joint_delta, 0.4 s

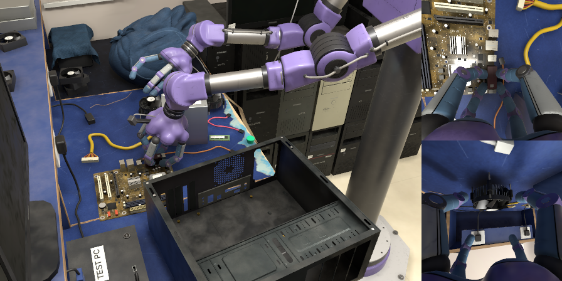R joints 24 1 73 42 -56 -60, 821 -179 853, 75 33 -57, 13 78 62, 140, tips 0 -80 179, 81 0 179, 0 80 179, -80 0 179. L joints 56 -10 25 156 72 -47, 830 97 791, 32 -9 -94, 75 -58 32, 33, tips 0 26 178, 23 -1 178, 1 -26 178, -23 1 178. Camera 845 1130 1681, -14 -76 -63, -98 17 0

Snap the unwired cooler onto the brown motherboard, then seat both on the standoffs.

R566464458378343714477t500512500i488500500m500488500r512500500 L496501510505502494485t500479488i475506486m493533478r525494485
